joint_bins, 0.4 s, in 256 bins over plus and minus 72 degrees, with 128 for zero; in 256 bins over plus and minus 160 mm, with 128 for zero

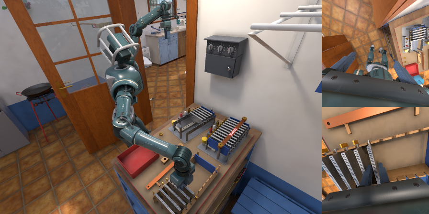R joints 77 94 -86 59 -85 82 20, 283 -729 983, 0 0 -100, 82 57 0, 19. L joints 160 9 -135 55 -23 115 -148, 396 131 1448, 0 0 -100, 0 -100 0, 110. Torso joints 451. Base. Camera 193 -1086 1683, 7 82 -57, 99 -14 -9

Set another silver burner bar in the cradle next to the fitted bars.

128 128 128 128 128 128 128 0 128 128 128 128 128 128 128 255 128 128 128 128
